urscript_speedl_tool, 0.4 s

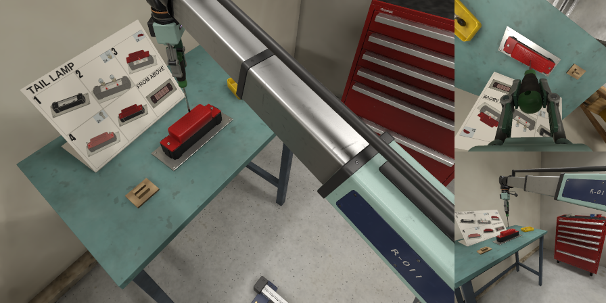R -158 456 657, 0 100 0, -17 0 -99, 33. Base. Camera 733, -5 78 62, 100 7 0

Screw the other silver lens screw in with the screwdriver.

speedl(in_tool([0.081, -0.085, 0.001, -0.01, 0.00, -1.98]), a=5)
rq_move(207)
set_base([0.000, 0.000, 0.000])
